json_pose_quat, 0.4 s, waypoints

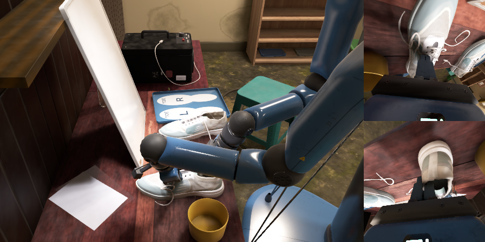R 395 14 57, 42 6 -91, -11 99 1, 8. L 474 89 78, -16 -44 -88, 37 -86 36, 1. Base. Camera 293 772 825, 19 -78 -60, -97 -25 1
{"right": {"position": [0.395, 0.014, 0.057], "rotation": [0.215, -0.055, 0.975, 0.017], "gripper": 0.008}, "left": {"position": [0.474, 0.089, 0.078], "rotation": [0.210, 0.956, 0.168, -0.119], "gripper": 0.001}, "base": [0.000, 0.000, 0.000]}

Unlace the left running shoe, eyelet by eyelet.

{"right": {"position": [0.394, 0.014, 0.054], "rotation": [0.211, -0.058, 0.976, 0.019], "gripper": 0.000}, "left": {"position": [0.478, 0.084, 0.082], "rotation": [0.209, 0.955, 0.170, -0.122], "gripper": 0.000}}
